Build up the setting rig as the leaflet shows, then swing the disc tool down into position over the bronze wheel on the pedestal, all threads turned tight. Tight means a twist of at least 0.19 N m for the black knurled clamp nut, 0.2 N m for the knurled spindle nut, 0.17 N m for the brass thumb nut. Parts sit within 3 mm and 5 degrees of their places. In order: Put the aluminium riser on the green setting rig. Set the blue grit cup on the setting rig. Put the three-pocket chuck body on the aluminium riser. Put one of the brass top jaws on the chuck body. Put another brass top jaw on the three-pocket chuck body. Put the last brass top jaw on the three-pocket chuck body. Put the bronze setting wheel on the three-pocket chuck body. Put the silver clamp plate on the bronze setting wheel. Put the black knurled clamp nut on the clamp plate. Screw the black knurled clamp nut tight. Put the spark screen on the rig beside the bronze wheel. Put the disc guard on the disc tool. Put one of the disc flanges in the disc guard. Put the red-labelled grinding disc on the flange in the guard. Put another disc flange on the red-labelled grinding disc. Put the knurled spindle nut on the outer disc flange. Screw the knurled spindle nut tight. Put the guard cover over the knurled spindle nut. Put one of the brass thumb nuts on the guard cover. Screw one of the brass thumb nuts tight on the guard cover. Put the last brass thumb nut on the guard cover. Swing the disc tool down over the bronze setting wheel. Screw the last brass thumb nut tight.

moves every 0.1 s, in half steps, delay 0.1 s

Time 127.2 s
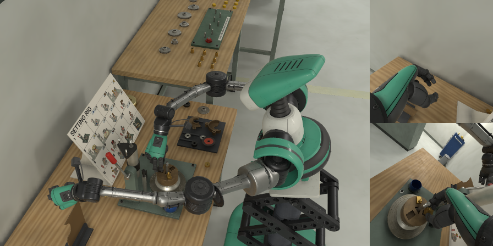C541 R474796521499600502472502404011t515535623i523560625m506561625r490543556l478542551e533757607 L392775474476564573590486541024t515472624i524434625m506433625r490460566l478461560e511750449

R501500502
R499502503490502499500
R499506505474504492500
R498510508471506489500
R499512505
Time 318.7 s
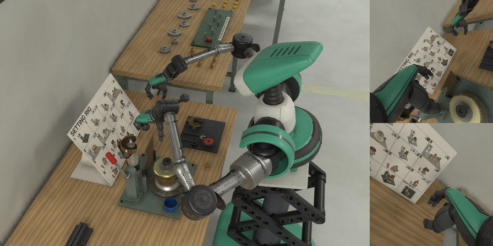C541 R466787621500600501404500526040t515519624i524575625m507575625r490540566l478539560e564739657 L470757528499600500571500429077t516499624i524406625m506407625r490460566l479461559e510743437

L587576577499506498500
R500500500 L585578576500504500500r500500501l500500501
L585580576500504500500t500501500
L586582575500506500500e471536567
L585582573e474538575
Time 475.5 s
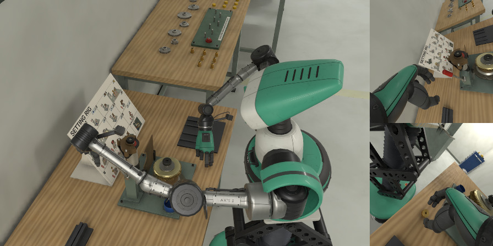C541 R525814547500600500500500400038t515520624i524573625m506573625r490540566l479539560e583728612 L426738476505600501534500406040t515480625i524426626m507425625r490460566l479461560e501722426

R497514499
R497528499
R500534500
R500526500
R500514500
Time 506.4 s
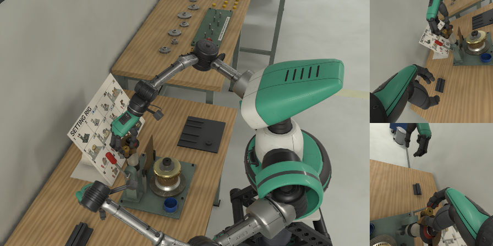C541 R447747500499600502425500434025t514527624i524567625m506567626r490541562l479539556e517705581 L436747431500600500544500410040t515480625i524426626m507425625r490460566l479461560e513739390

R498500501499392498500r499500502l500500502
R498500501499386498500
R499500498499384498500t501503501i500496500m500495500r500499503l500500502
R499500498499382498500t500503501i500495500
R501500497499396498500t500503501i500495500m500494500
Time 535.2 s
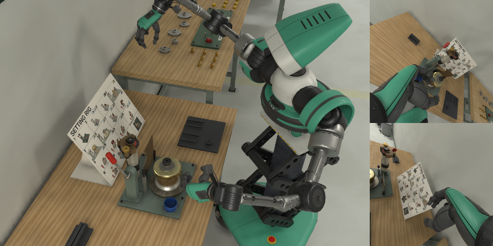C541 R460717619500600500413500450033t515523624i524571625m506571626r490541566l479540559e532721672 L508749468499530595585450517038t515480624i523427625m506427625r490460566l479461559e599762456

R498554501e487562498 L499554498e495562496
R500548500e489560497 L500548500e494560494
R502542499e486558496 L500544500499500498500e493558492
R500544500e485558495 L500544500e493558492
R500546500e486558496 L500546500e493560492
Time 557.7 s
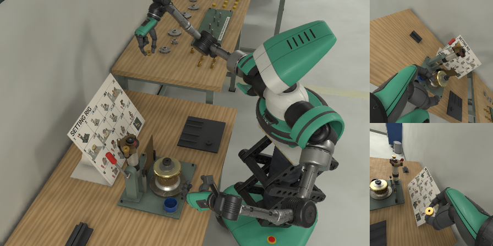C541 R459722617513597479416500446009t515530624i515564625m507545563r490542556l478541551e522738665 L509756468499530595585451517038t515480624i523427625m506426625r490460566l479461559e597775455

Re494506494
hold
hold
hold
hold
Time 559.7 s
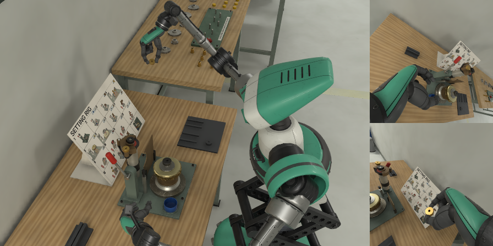C541 R464723599507597475403501476009t515530624i515564625m507545563r490542556l478541551e539739623 L463757442530530591586450488038t515480624i523427625m506427625r490460566l479461559e542775401

B527542466
B522534472
B516525479
B510516487
B504507494
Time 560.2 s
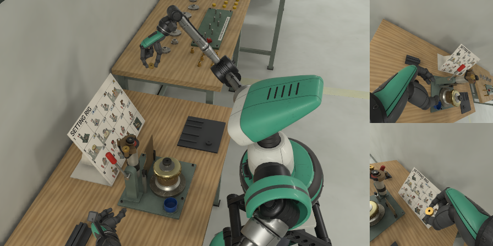C541 R464723592504597475401501488009t515530624i515564625m507545563r490542556l478541551e541739607 L444757436541530586584450478038t515480624i523427625m506426625r490460566l479461559e518775386

hold
hold
hold
hold
hold
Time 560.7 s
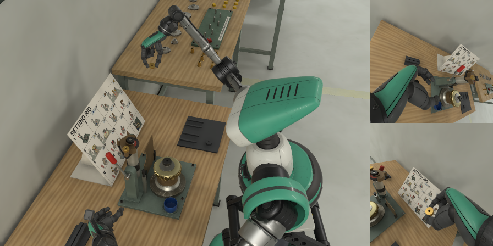C541 R465723592504597475401501488009t515530624i515564625m507545563r490542556l478541551e542739607 L444757437541530586584450478038t515480624i523427625m506427625r490460566l479461559e517775386

hold
hold
R505530497490500499500
R508564491482500496500
R511592487476500495500
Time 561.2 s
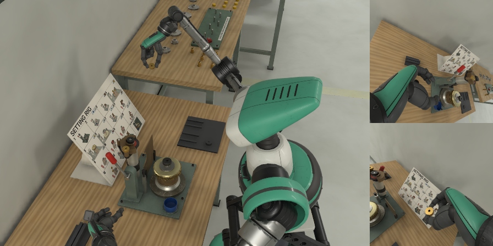C541 R465725592504596473401501488009t515530624i515564625m507545563r490542556l478541551e543740607 L444757436541530586584450478038t515480624i523427625m506427625r490460566l479461559e517775386

R512604484477500497500
R512612484477500497500
R512614484479500496500e586452502
R512614484480500497500
R510616485480502497500
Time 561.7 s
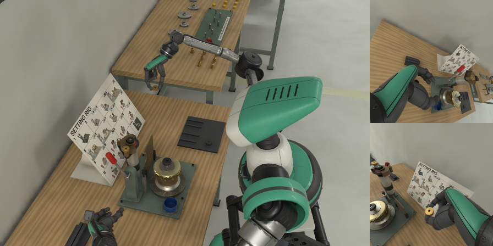C541 R468753587508588454401503487009t515530624i515564625m507545563r490542556l478541551e570733611 L444757436541530586584450478038t515480624i523427625m506427625r490460566l479461559e517775386

R510616485482502496500
R510616485482500496500
R511614487482500496500
R511616487482502496500
R511616487483502498500
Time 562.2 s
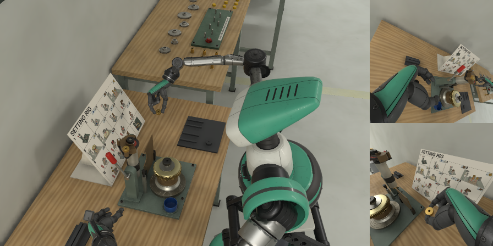C541 R471780583510581442401503487009t515530624i515564625m507545563r490542556l478541551e572732611 L444757436541530586584450478038t515480624i523427625m506427625r490460566l479461559e517775386

R510614485483500498500
R510610485482500496500
R509602488482500496500
R508588491485502497500
R505570493488502500500
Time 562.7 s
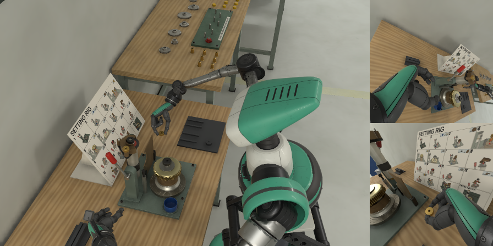C541 R474810579512569429401504487009t515530624i515564625m507545563r490542556l478541551e565741612 L444757436541530586584450478038t515480624i523427625m506427625r490460566l479461559e517775386

R502540496
R502514499
R502500499500500500500
hold
hold
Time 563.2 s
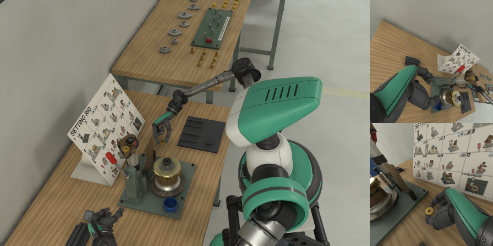C541 R474817578512566426401504487009t515530624i515564625m507545563r490542556l478541551e563744611 L444757436541530586584450478038t515480624i523427625m506427625r490460566l479461559e517775386

R497510499502498499500
R497522499
R499524498
R499518498
hold
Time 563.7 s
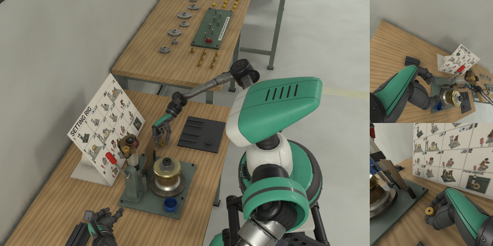C541 R474821578513567427401504486009t515530624i515564625m507545563r490542556l478541551e562745611 L444757436541530586584450478038t515480624i523427625m506426625r490460566l479461559e517775386

hold
hold
R500500500
R500502500t500509498i502491498r500501500
Rt500503499i501497499
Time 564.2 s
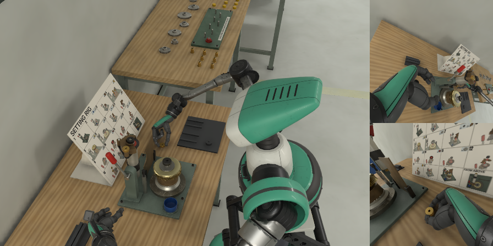C541 R474822578513567427401504486009t515530624i515564625m507545563r490542556l478541551e561746611 L444757436541530586584450478038t515480624i523427625m506427625r490460566l479461559e517775386

Rt500499500i500501500r500499500
Rt500499500i499502500r500499500
Rt500499500i499502500
Rt500498500i500502500
Rt500496500i500504500
Ri500505500
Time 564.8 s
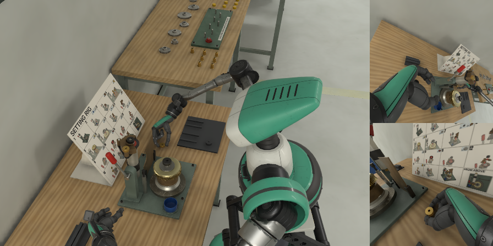C541 R474822578513567427401504486014t515527624i515567625m507545563r490542556l478541551e561746611 L444757436541530586584450478038t515480624i523427625m506426625r490460566l479461559e517775386

Rt500498500
hold
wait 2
R500484504
R500468509
R502460508506498503500t500499500i500499500m500499503r500499502l500499501
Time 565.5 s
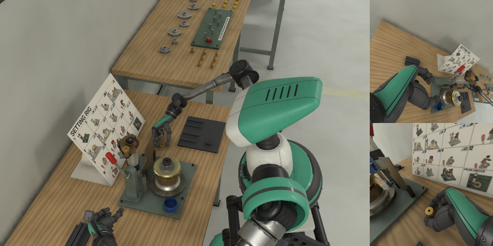C541 R474820578513567427401504487018t515524624i515571625m507545563r490542556l478541551e562745611 L444757436541530586584450478038t515480624i523427625m506427625r490460566l479461559e517775386

R503466501516496504500m500499507r500499504l500499503
R501472495534494508500t500498500i500500501m500499509l501497504
R501478490551492513500r500500506l501499505
R502482487559490515500m500500505
R503486485561490514500r500500504l500500503
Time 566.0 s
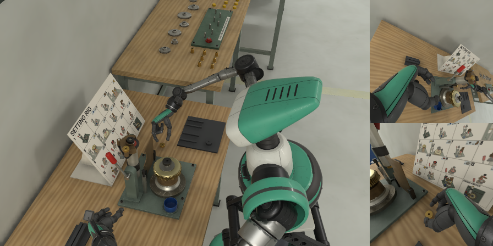C541 R474814579511585448402502483020t515523624i515571626m507543572r490540562l479539556e568737611 L444757436541530586584450478038t515480624i523427625m506427625r490460566l479461559e517775386

R503488485561490514500
R503490485559490515500r500500502l500500502
R502496487552490514500
R501504490541492511500
R500506496524496505500
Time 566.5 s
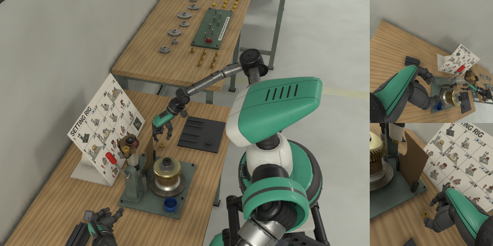C541 R474812577503599490403500475020t515522624i515571626m507543574r490540566l478539559e570732611 L444757436541530586584450478038t515480624i523427625m506427625r490460566l479461559e517775386

hold
hold
hold
hold
Rt500496501i500505501m499500505
Rt500486502i501514501m498505523
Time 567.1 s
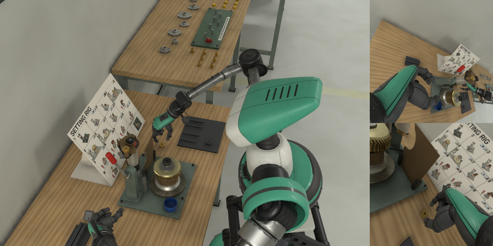C541 R474813577501600501404501473021t515522624i515573626m506543575r490540566l478539559e569732611 L444757436541530586584450478038t515480624i523427625m506427625r490460566l479461559e517775386

Rt500475501i503523501m497528544
Rt501472498i507526498m500552543
Rt500479497i504519497m501552527
Ri505511497m501537507
Rt500495499m501518501
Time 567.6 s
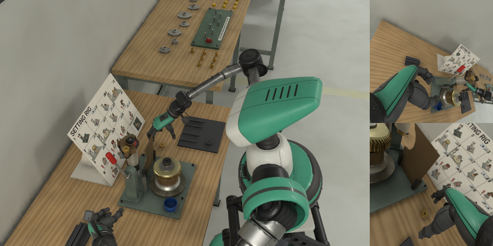C541 R474813577501600501404501473093t515490624i521603625m505594626r490540566l478539559e569732611 L444757436541530586584450478038t515480624i523427625m506427625r490460566l479461559e517775386

hold
Rt500502501i501493501m501496500
R500502500t500508501i500487501m500489499
R500504500t500511501i500485501m500489499
R500504500t500513501i500487500m500489500
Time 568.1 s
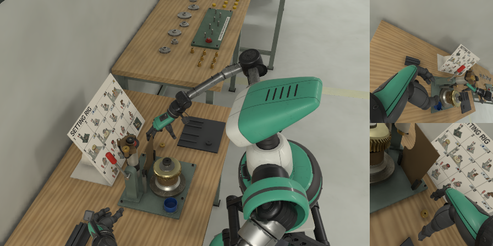C541 R474813577501600501404501473090t515491624i524595625m506598625r490540566l478539559e569733611 L444757436541530586584450478038t515480624i523427625m506426625r490460566l479461559e517775386

R501504502501500502500i500487500m500487500
R501504502t500505499i500488500m500488500
R502504499t500503498i500488500m500488500
R501504497t500508499i500495500m500489500
R500504500t500511500i500495500m500495500
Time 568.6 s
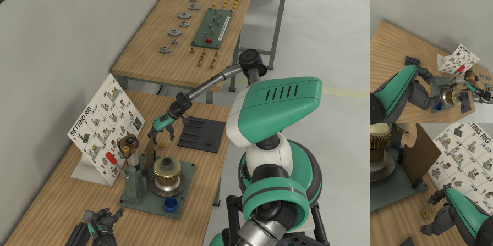C541 R474814577500600501404501473055t515506624i524575625m506578625r490540566l478539559e569733611 L444757436541530586584450478038t515480624i523427625m506426625r490460566l479461559e517775386

R500504500t500512500i500498500m500496500
R500504500t500501500i500499500m500499500
R500504500t500504500i500497500m500495500r500500499l501500499
R501504502t500503500i500499500m500499500r500499500l501500500
Rt500505500
